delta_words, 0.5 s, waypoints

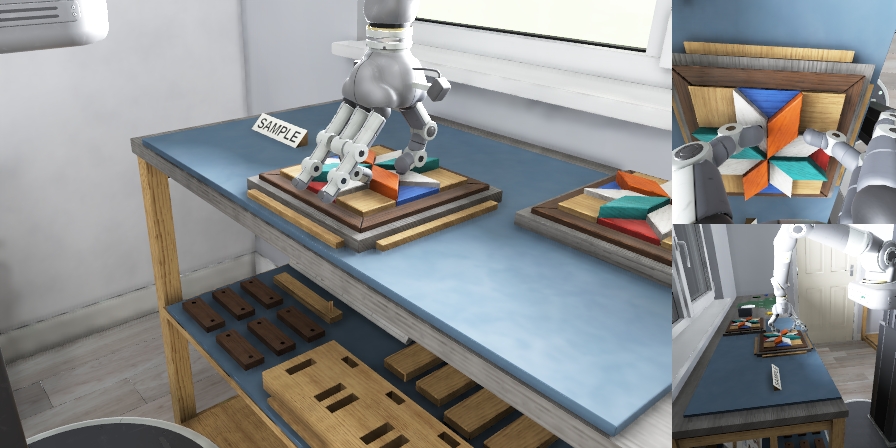R 67 311 836, -1 100 -1, -80 -1 -61, 48, tips 0 -37 158, 30 122 159, 0 34 160, -30 121 160. Base. Camera 375, 0 42 91, 100 0 0

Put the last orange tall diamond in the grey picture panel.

R left 1 up 22 open 1t500500500i500503498m500500500r500505496 B500500500
